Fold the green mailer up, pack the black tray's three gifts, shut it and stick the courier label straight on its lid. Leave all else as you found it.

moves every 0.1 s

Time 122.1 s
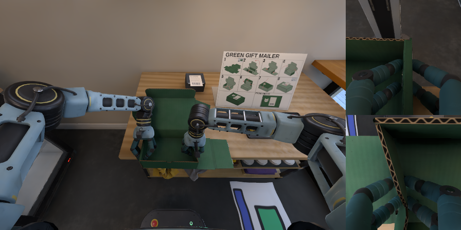C550 R520640312500600493400500502000t519492630i519508625m481508629r481492629e590572289 L468637304498572431400500502005t519515629i519494630m481490628r481514629e420556299 E500550

Lr500494498
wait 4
R498500501
hold
hold
hold
Rt500501500i500498499m500498499r500502499 L497511497
Rt500501500i500501500m500499500r500501500 L496511497
Rt500498500i500502500m500502500r500498500 L496512497
Rt500496499i500504500m500504500r500496500
Rt500486500i500513503m500512501r500488501
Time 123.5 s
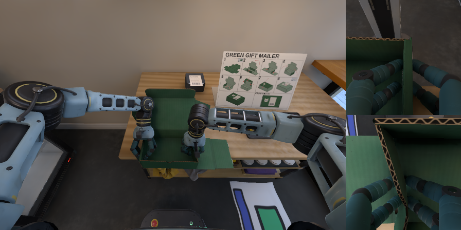C550 R520640312500600493400500502006t519489630i519512625m481511629r481489629e589572290 L468637304498573431400500502005t519515629i519494630m481489628r481514629e420556300 E500550

Rt500482500i500519504m500517501r500482501
Ri500515504m500515501r500486501
Rt500493500i500507503r500491501
Ri500502502r500495501
hold
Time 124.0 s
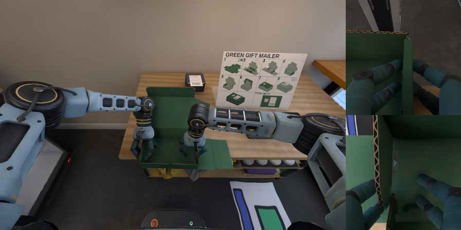C550 R520640312500600493400500502038t519473631i519527631m481527630r481473631e589572289 L468637304498573431400500502006t519515629i519494630m481489628r481514629e420556299 E500550

Rr500497500
Ri500501500
hold
hold
R499502501 L497507496t500499500i500505498r500497499
R499504501 L498503496t500499500i500499500r500501500
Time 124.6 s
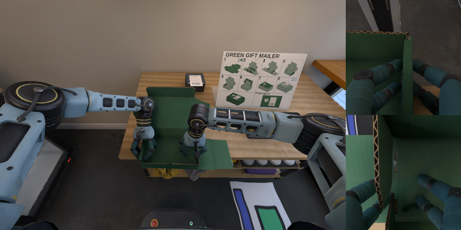C550 R520640312500600493400500502039t519473631i519528631m481527630r481471631e589572289 L468637304498572431400499503006t519515629i519493630m481489628r481514629e420556299 E500550

R500506501 L499500496t500502500i500498500m500498500r500502500
R500504500501500500500 L500496497495500499500t500505500i500496500m500495500r500504500
R503496499502500500500m500501501 L500489498506500499500t500512501i500483500m500488502r500511501
R505487498504500500500r500500501 L500482500518500500500t500511501i500477500m500485502r500512501
R507478497505500500500 L500477501528499500500t500508501i500483500m500487502r500510501
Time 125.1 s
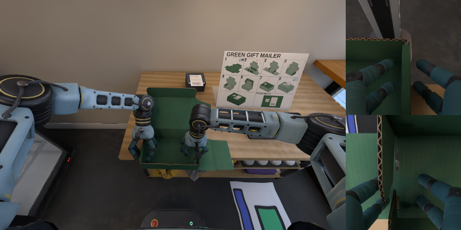C550 R521638311500600496400500503039t519472631i519528631m481528631r481471631e591571287 L468633302497579439400499503035t519527630i519475631m481478629r481525630e418551297 E500550

R507472495506500501500r500501500 L501474501532499499500t500504501i500491500m500491502r500506501
R509466494504500503500e517483493 L501471506533500499500r500504501e478452482
R510461494502500506500e520481490 L501469513533500499500m500497501
R512458494500500507500 L501468518534500499500
R514460493500500510500 L502469518532500499500
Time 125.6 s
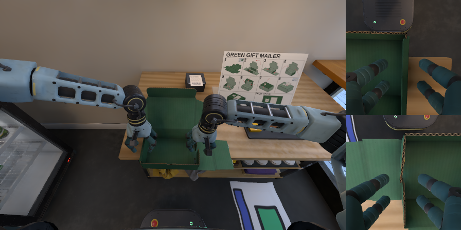C550 R525623309493600501400493503039t519472631i519528631m481528631r481471631e600564284 L468621309499599485400499502043t519530631i519470631m481471631r481530631e408531290 E500550

R524477490501502517500 L510480512523500499500
R535497486501504526500 L520492505
R543511484501506532500 L527502500
R547516483502506535500 L530505499
R547517483503507535500 L529506498
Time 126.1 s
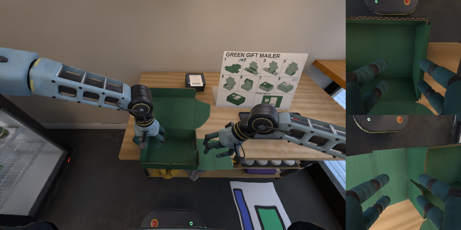C550 R539623303454589504411454508040t519472631i519528631m481528631r481472631e620561256 L477619311499600500400499502043t519530631i519470631m481471631r481530631e413526290 E500550

R546517481504508535500 L527509498
R542519472505511534500 L522521499
R537522462507513533500 L516537499
R533525451507516531500e499482450 L511552499e526525515
R528528447508517528500 L507557499e533520513
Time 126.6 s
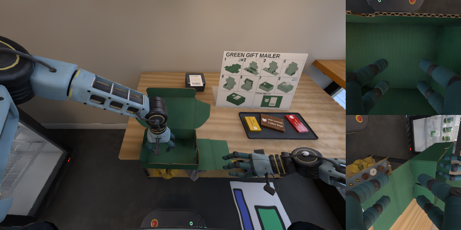C550 R554631288419556519446417514040t519472631i519528631m481528631r481472631e625551227 L486632311499600499400499502043t519530631i519470631m481471631r481530631e424531296 E500550

R521531457507515522500 L503546499e529510508
R513534471506510515500 L501528499e522503504
R507536481504505510500 L499515500e513501502
R505539486503503507500 L499510500e509501501
R505551496502502505500e496533548 L498509500t500501500m500499500
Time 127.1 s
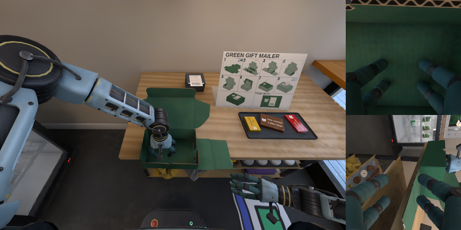C550 R559645278413535533467406513040t519472631i519528631m481528631r481472631e625556229 L487641312500600500400500502043t519530631i519470631m481471631r481530631e433534299 E500550

R505560507e491544552
R501548511e490537538 L498509500
Lt499501501i500499501m500498501
R498508503
hold
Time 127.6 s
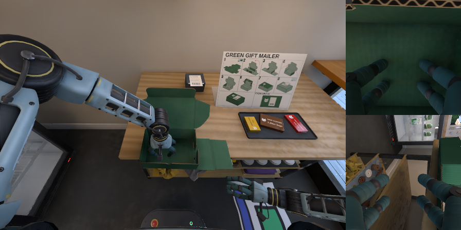C550 R560660280412534534469406512040t519472631i519528631m481528631r481472631e622569244 L487642312500600500400500502043t519530631i519471630m481471631r481530631e433533299 E500550

hold
Li500499501
Lr500501501
Lm500497502
R500499500 Li500498502
hold
Lm500496501
hold
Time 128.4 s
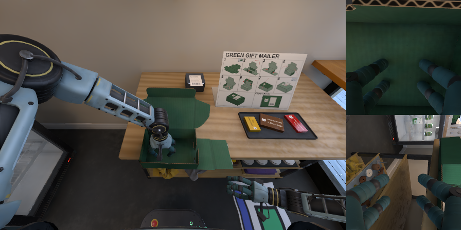C550 R560660280412534534468406513040t519472631i519528631m481528631r481472631e622568243 L487641312500600500400500502043t519530631i519471631m481471631r481530631e433533299 E500550

Li500497501
hold
Lm500495501
R499500505
R499499514500501500500
R498498522
R498498526 Li500496501
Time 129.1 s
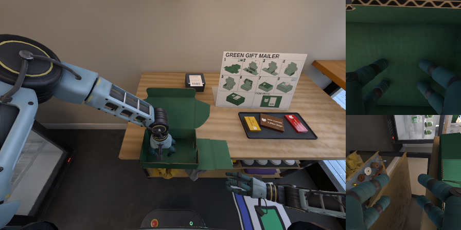C550 R560660285413534535469406513040t519472631i519528631m481528631r481472631e622569244 L487641312500600500400500502043t519530631i519471631m481471631r481530631e433533299 E500550

R499492523501499499500 Li500496500m500494500
R500481516503495499500
R501471509504489499500
R502465506506484499500 Lt499502501r500502501
R500463505506480499500
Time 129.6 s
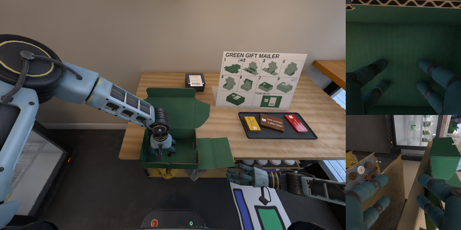C550 R560650290409534525466406503040t519472631i519528631m481528631r481472631e623565243 L486641312500600500400500502043t519529631i519470631m481470631r481529631e433533299 E500550

R497461506506478498500
R493461509505479497500m500500499 Lm500495501
R489461513504481496500 Li500496501
R482462520502485496500 Lt499503500
R476464528500490496500m500502500 Lr500503500
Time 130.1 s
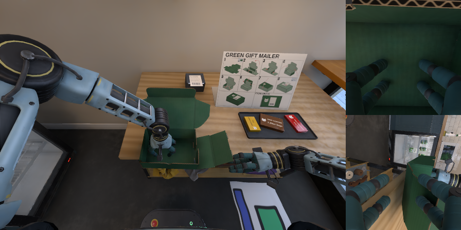C550 R556633295407538502463408488040t519472631i519528631m481526630r481472631e624560242 L486641312499600500400499502043t518530631i519470631m481470631r481529631e433533299 E500550

R468466533498496497500 Lr500503501
R462468535496501497500 Li500496502
R455472530494505497500m500503501 Lt500502501r500503501
R448477520492508497500e495497522 Lm500494502
R445487510492508494500e494497522
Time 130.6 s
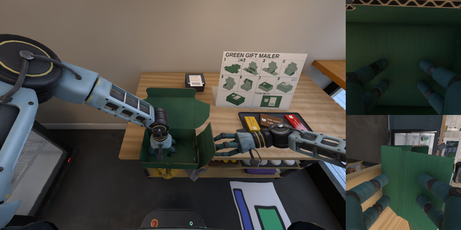C550 R539622307409542501458409497040t519472631i519528631m481528631r481472631e622559249 L487641312500600500400500502043t518530631i519471631m481469631r481530631e433533299 E500550

R447497504494506490500m500503501e492497526
R456505501496503485500e490494529 Li500495501m500495501
R468508500497501481500 Lt501502501
R479508500496500479500 Li500495501m500496501
R486507499494499477500m500501500
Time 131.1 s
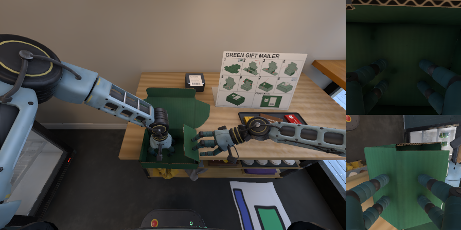C550 R524624308422563501438422505040t519472631i519528631m481529631r481472631e618556261 L487641312500600500400500502043t518530631i519471631m481470631r481530631e433533299 E500550

R490506498493498477500e483480531
R492505498492498476500e479481532 Li500494501
R493505498491498477500m500499500e476479533
R494505499490497477500
R495505498488497478500
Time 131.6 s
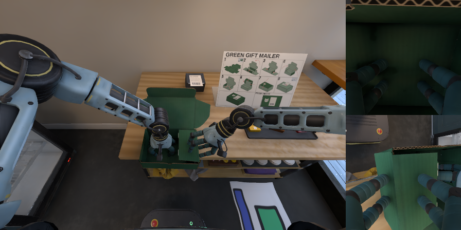C550 R522626307446584489416447510040t519472631i519528631m481530631r481472631e610547275 L487641312500600500400500503043t519530631i519471631m481469631r481530631e433533299 E500550

R495506497487496479500m500498500
R495505497486495480500
R495505498485494481500 Lm500496500
R495506498484494481500m500498500
R495508498484493483500 Lt501502500m500497500
